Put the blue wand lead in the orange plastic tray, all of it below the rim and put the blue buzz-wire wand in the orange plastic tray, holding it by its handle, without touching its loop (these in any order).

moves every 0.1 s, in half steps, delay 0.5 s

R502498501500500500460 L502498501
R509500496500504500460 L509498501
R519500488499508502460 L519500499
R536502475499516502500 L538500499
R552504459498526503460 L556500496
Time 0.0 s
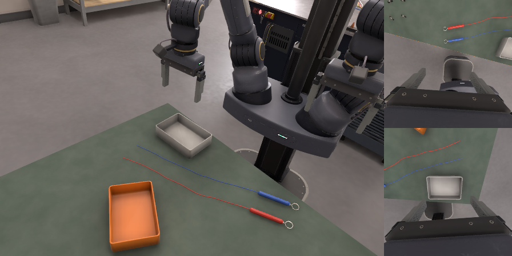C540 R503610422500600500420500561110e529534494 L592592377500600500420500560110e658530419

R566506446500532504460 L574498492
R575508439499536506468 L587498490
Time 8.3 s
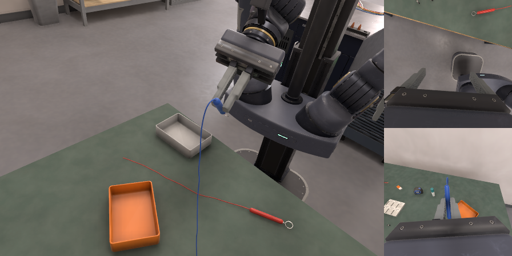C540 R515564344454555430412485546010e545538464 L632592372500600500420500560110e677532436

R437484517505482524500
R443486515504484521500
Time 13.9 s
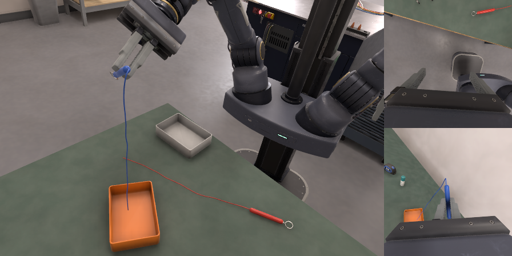C540 R480558349460545421422438504010e526544469 L632592372500600500420500560110e677532436

R420522534505500499500
R422530538506500497500
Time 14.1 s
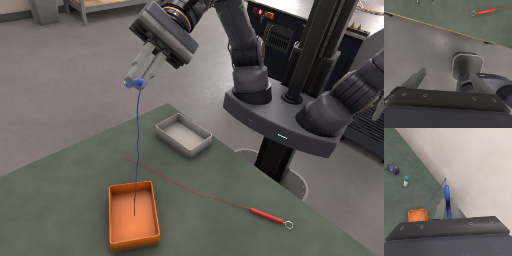C540 R484560345460547422422438503010e527545466 L632592372500600500420500560110e677532436

R438540538509502496500
R471552546512502495500
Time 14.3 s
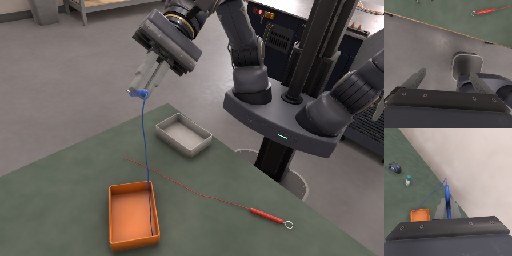C540 R482563345460550423421439501010e525547465 L632592372500600500420500560110e677532436

R504562553515502495500
R531570555516502493500
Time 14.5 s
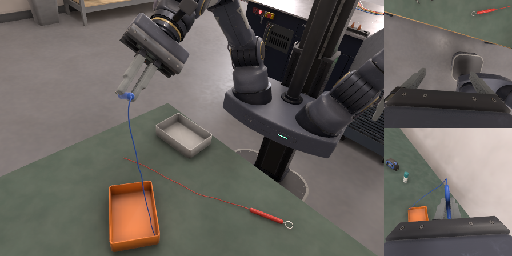C540 R474566347461551424420440501010e521549466 L632592372500600500420500560110e677532436

R547576551517502491500
R554576550518502492500
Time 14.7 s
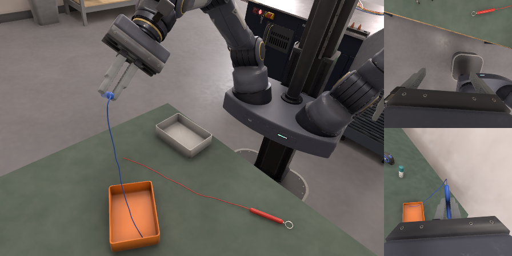C540 R467570351461554425419441499010e517551468 L632592372500600500420500560110e677532436

R556572547518502492500
R549572531518502492500
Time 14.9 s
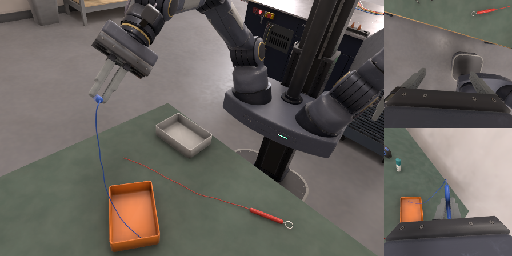C540 R465576356462558428418442497010e517549472 L632592372500600500420500560110e677532436

R532576512518502492500
R500578493518502492500
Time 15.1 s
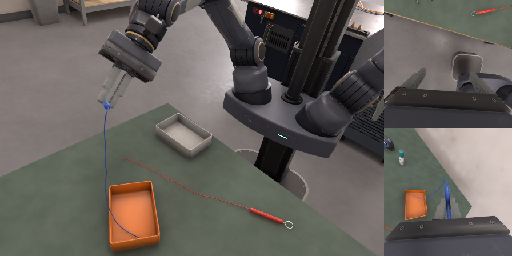C540 R468583361463563432417445494010e518546476 L632592372500600500420500560110e677532436

R469578482517502491500
R451574474517502491500
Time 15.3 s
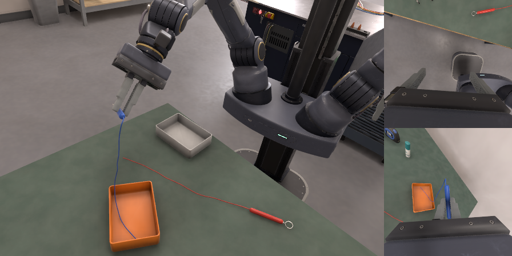C540 R476593367465569437415448491010e520543478 L632592372500600500420500560110e677532436

R444574469516502493500
R438568471515502495500
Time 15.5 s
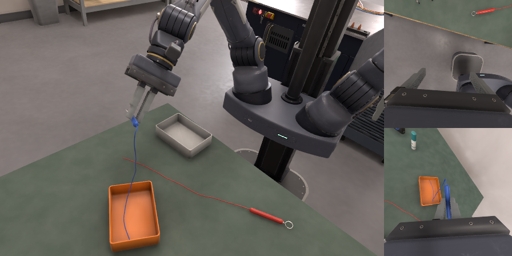C540 R479599369466573441414451489010e521543477 L632592372500600500420500560110e677532436

R434562473515502495500
R442554480512500495500
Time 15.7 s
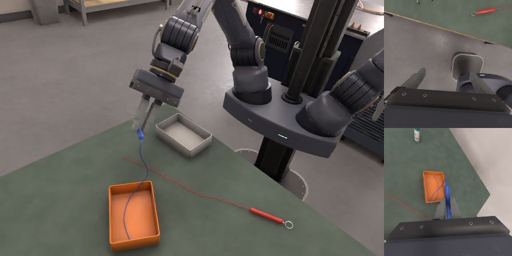C540 R478607367467578446412454486010e518548471 L632592372500600500420500560110e677532436

R460550486509500496500
R496540484508502498500
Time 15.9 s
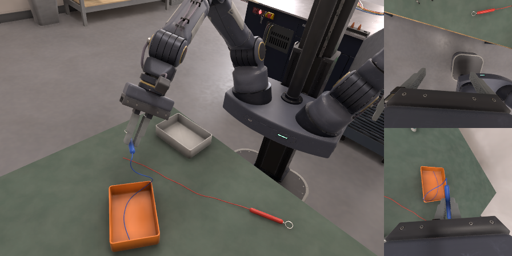C540 R472616364470582452411458484010e514556464 L632592372500600500420500560110e677532436

R532532477508502498500
R563524467506502497500
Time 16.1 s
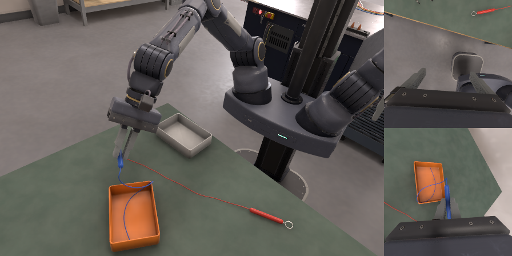C540 R465623361472585457410461482010e512565457 L632592372500600500420500560110e677532436

R581524464505500499500
R584520463505500499500
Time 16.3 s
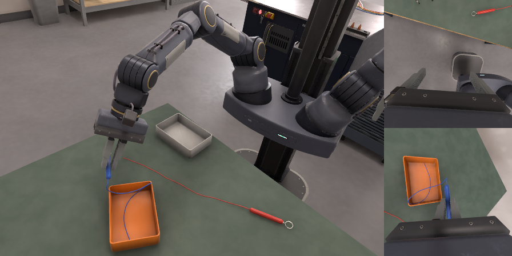C540 R460629359474588460409464481010e510573451 L632592372500600500420500560110e677532436

R580520466505500499500
R558522476504500498500
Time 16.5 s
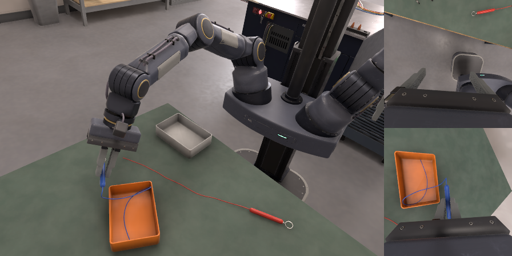C540 R460633357474589463408466480010e512577447 L632592372500600500420500560110e677532436

R539526485504500498500
R519538495
